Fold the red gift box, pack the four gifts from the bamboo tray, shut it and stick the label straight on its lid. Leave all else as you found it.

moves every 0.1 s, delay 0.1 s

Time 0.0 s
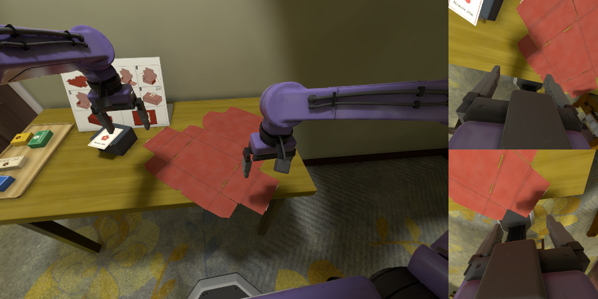C548 R527602318500600500599500516094e599526280 L427589348500600500599500515094e430516266

hold
B500500502
B500500509
B500500519
B500500530
R498500500 L498500499 B500500539
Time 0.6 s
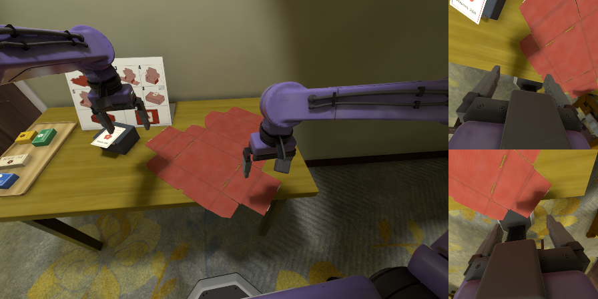C548 R527602318500600500599500516094e598526282 L427589348500600500599500515094e429516265

B500500547
B500500555
L499500499 B500500563
B500500570
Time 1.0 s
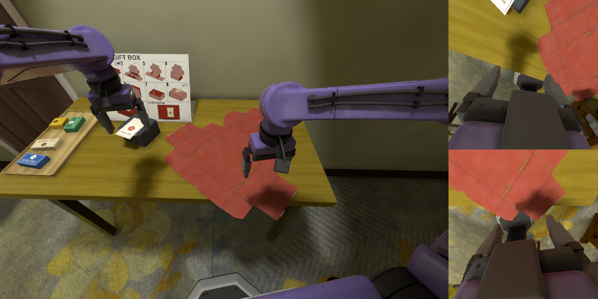C548 R527602318500600500599500516094e597526283 L427589348500600500599500515094e429516264

L498500499 B500500575
R499499500 B500500579
B500500583
B500500586
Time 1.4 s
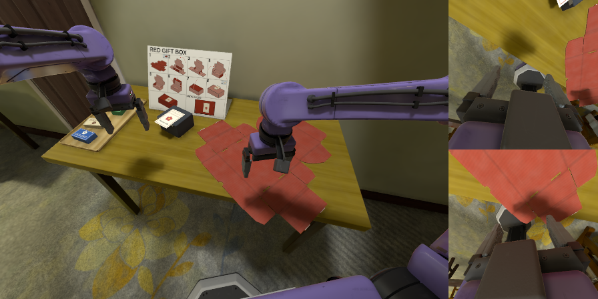C548 R527602318500600500599500516094e597526283 L427590348500600500599500515094e428516264

B500500587
B500500587
B500500586
B500500585
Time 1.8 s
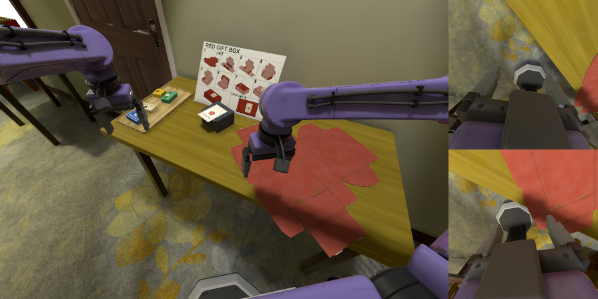C548 R526602318500600500599500516094e597526283 L427590348500600500599500515094e428516264

B500500582
B500500577
B500500571
B500500565
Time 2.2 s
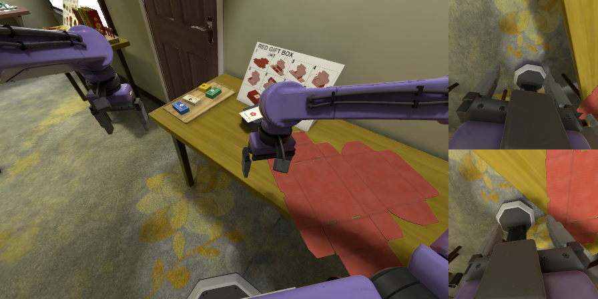C548 R527602318500600500599500516094e597526283 L427590348500600500599500515094e429516264

B500500559
L501500500 B500500551
B500500542
R501500499 B500500533
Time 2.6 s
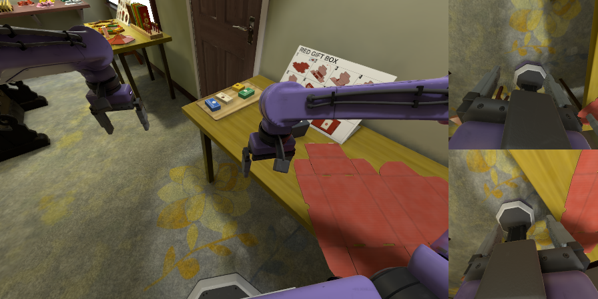C548 R527602318500600500599500516094e598526282 L427590348500600500599500515094e429516265

L502499501 B500500524
B500500514
R501500500 L502499501
hold
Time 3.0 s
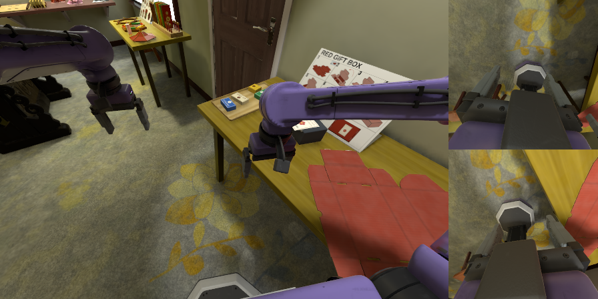C548 R527602318500600500599500516094e599526281 L427589348500600500599500515094e430516266

R501500500
hold
hold
hold
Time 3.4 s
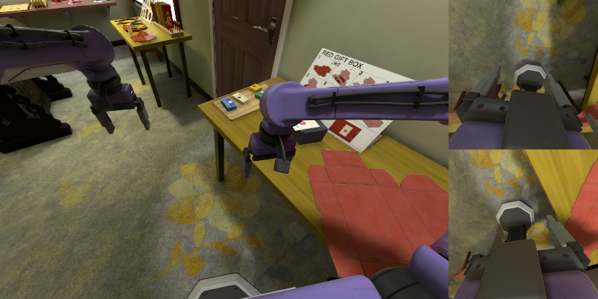C548 R527602318500600500599500516094e599526280 L427589348500600500599500515094e430516266

B504500500
B513500500
B526500500
B537500500
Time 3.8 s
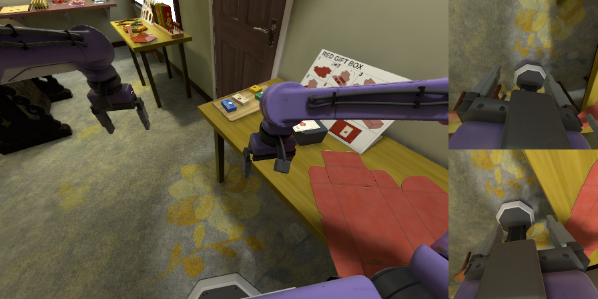C548 R527602319500600501599500516094e599526282 L427589349500600500599500515094e430516268

B547500500
B556500501
B563500501
B567500500
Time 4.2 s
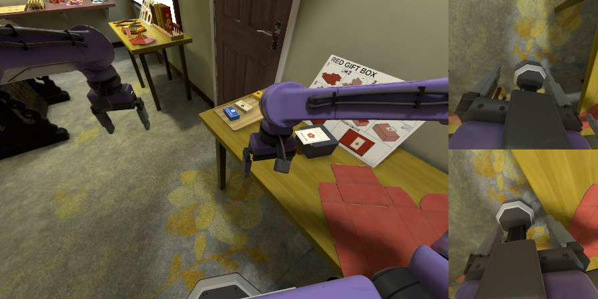C548 R527602318500600500599500516094e599526281 L427589348500600500599500515094e430516267

B570500500
B571500500
B570500500
B566500500
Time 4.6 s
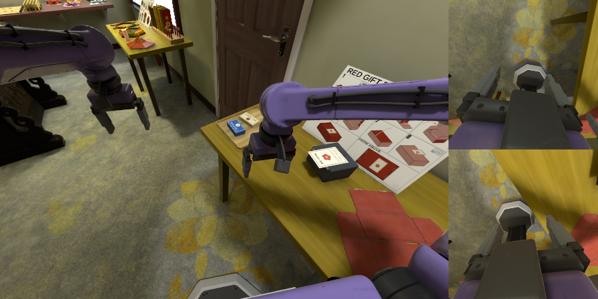C548 R527602318500600500599500516094e599526280 L427589348500600500599500515094e430516266

B560500500
B552500500
B543500500
B533500500
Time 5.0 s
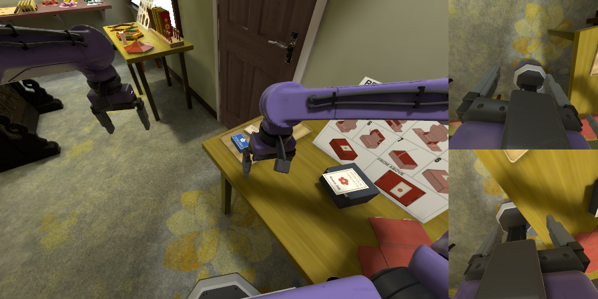C548 R527602318500600500599500516094e599526280 L427590348500600499599500515094e430516266

B522500500
B510500500
B502500498
B499500492
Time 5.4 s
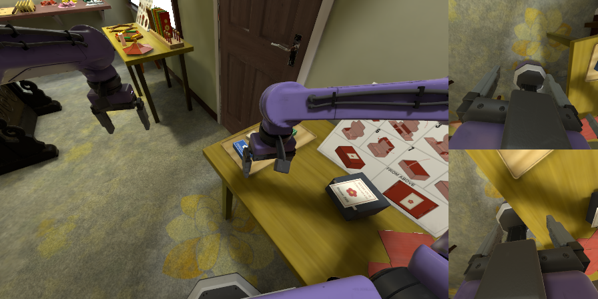C548 R527602318500600500599500516094e599526280 L427590348500600499599500515094e430516266

B500500484
B500500477
L501501502 B500500471
B500500464
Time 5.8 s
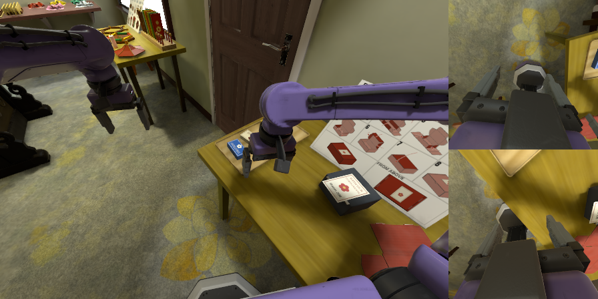C548 R527602318500600500599500516094e599526280 L427590348500600499599500515094e430516266

R501499499 L501499499 B500500457
B500500451
L501500501 B500500446
R501500500 L501500501 B500500441
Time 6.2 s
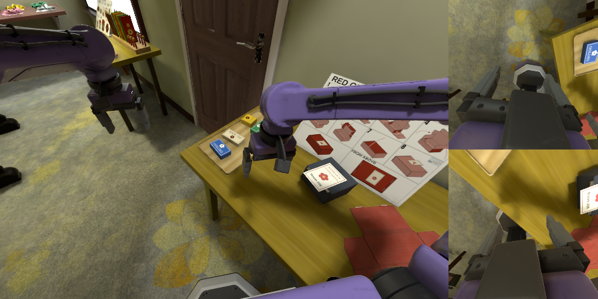C548 R527602318500600500599500516094e599526280 L428589348500600500599500515094e430516266

B500500436
B500500431
B500500427
L501500500 B500500423
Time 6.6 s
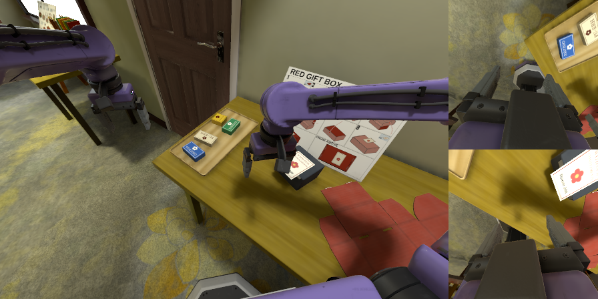C548 R527602318500600500599500516094e599526280 L428589348500600500599500515094e430516266

L501500500 B500500419
B500500416
B500500414
R501500499 B500500412
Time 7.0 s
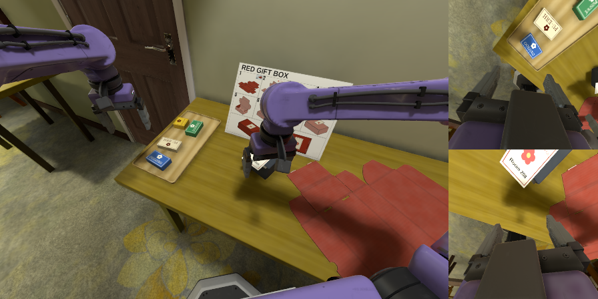C548 R527602318500600500599500516094e599526280 L428589348500600500599500515094e430516266

B500500410
B500500409
B500500409
B500500409
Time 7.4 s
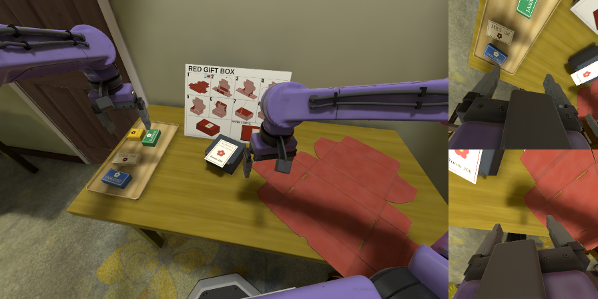C548 R527602318500600500599500516094e599526280 L428589348500600499599500515094e430516266

B500500409
B500500410
B500500412
B500500415
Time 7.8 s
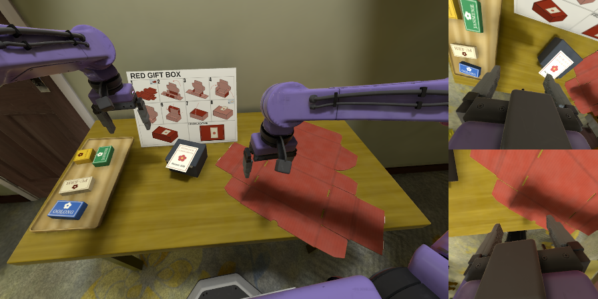C548 R527602318500600500599500516094e599526280 L428589348500600499599500515094e430516266

B500500418
B500500421
B500500424
B500500429
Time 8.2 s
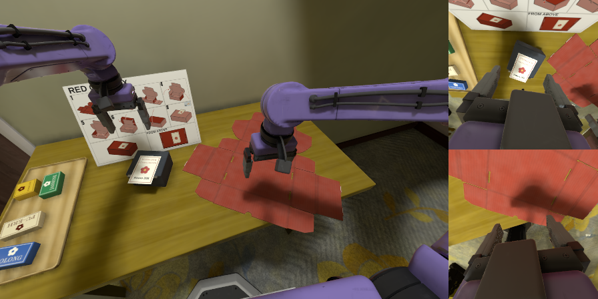C548 R527602318500600500599500516094e599526280 L428589348500600500599500515094e430516266

B500500434
R499500500 B500500439
B500500443
B500500449
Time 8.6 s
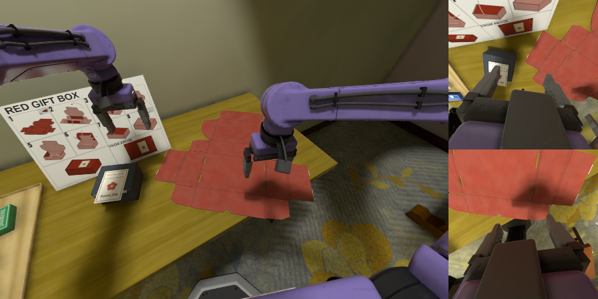C548 R527602318500600500599500516094e599526280 L428589348500600500599500515094e430516267

B500500455
L499500499 B500500462
B500500468
R499499500 B500500475
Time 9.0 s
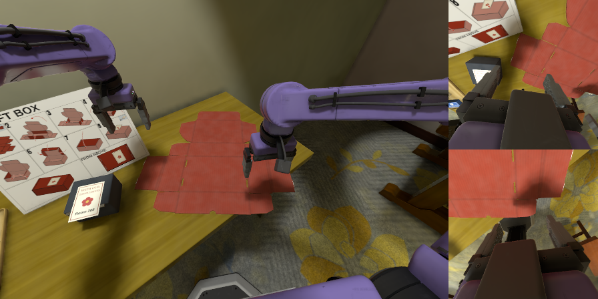C548 R527602318500600500599500516094e599526280 L428589348500600500599500515094e430516266

B500500482
L499500500 B500500489
R499500500 L498500500 B500500495
hold
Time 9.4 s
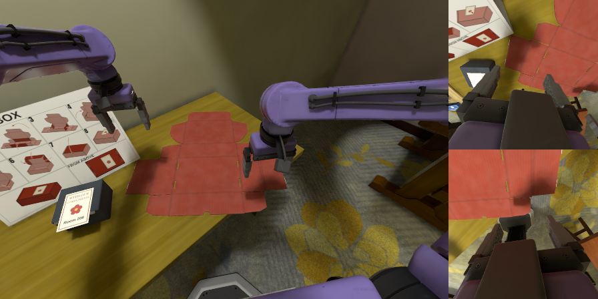C548 R527602318500600500599500516094e599526280 L428589348500600500599500515094e430516266

hold
hold
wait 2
R499500504
R497500513
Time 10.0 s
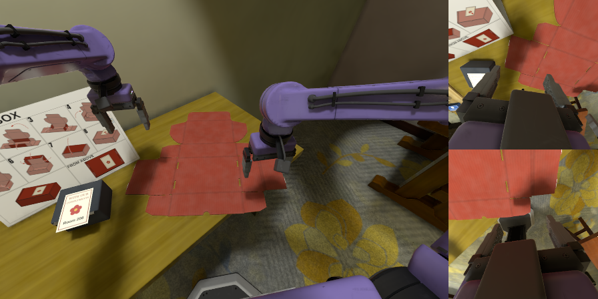C548 R527602318500600500599500516094e599526280 L427589348500600500599500515094e430516266

R494500526501501501500e491505514
R491502542501502502500e487510523
R489505557501503502500e482515531
R489510570501504502500e476520537
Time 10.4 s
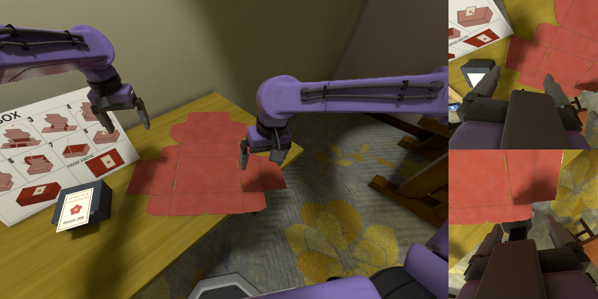C548 R525603328499600501599501515094e595528286 L427589348500600500599500515094e430516266

R489516578501504502500e472526541
R490524580501504502500e470532543
R493531579501505502500e470538542
R496536573501505502500e471541538
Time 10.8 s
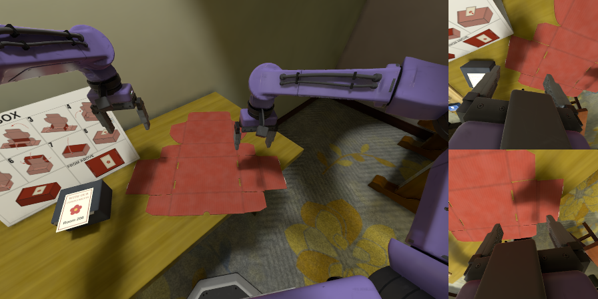C548 R521608352497600500599503511094e586537299 L427589348500600500599500515094e430516266

R499539564500505502500e474542532
R501538552500505501500e477539526
R503534539500504501500e482533520
R503526527500503500500e487525513
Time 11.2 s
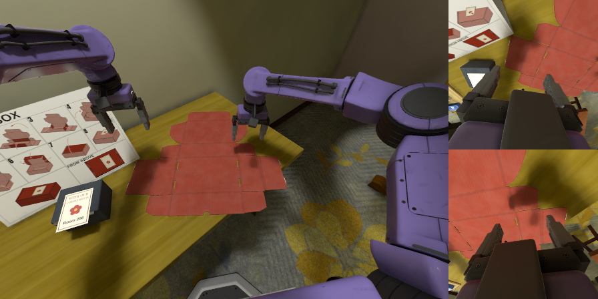C548 R521620369496600499600504505094e578549308 L427589348500600500599500515094e430516266

R502516516
hold
R501503503501501500500
hold
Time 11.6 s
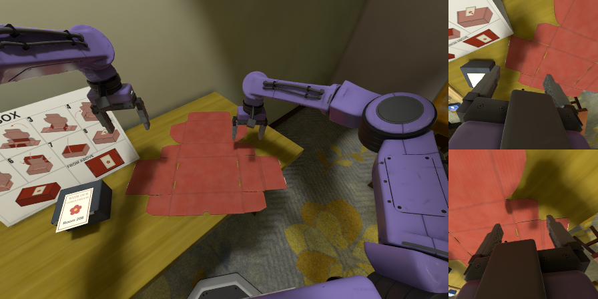C548 R522623373496600499600504504094e576552310 L427589348500600500599500515094e430516266

hold
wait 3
L501501500
L505506502499502501500e498504505
L513514506498506501500e495510512
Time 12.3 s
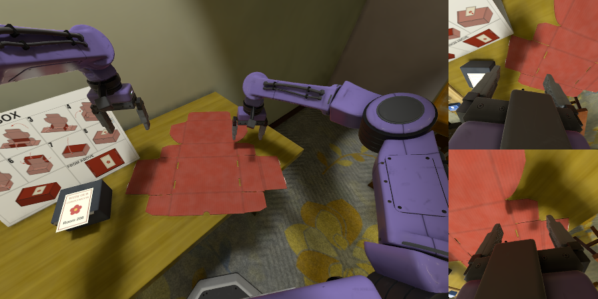C548 R522624373496600500600504503094e577552310 L427589348500600500599500515094e430516267

L522524512496510502500e491519521
L530533517496513501500e488528529
L537540522496514501500e485537535
L539543526498514500500e483546538
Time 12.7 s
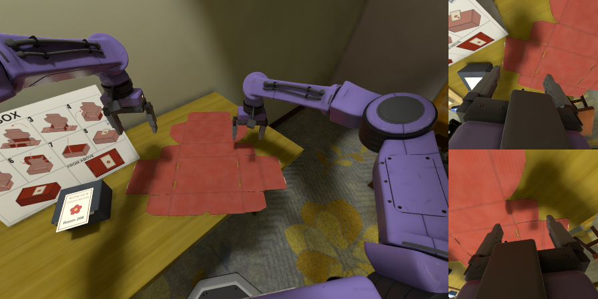C548 R522624373496600500600504503094e577552310 L434597352498600496600502505094e427523274

L537543529500511499500e481553538
L530542531502507497500e480558534
L520539532504502496500e480561530
L507537531504498495500e481560523
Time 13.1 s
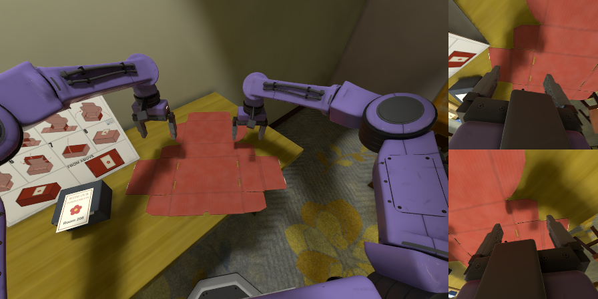C548 R522624373496600500600504503094e577552310 L445610360498600495600502493094e422540285

L496534528504494495500e483555517
L489530523504492496500e484548512
L486525517503492497500e487537507
L488518511502493498500e490526503
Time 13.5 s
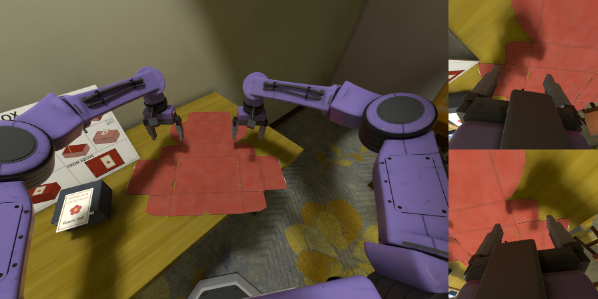C548 R522624373496600500600504503094e577552310 L445620368503600498600497498094e417556290

hold
L496505502
hold
hold
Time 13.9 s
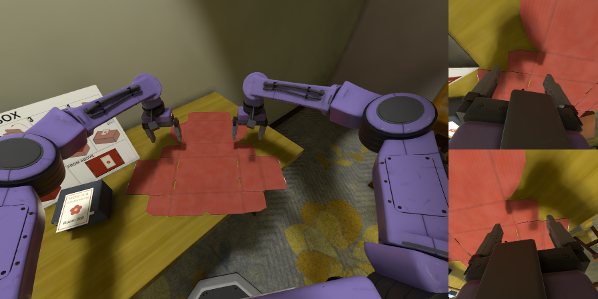C548 R522624373496600500600504503094e577552310 L442624370504600500600496503094e416560291

hold
R500508500 L500508500
R500517500 L500517500
R500530499 L500530500
R499538499 L500538500
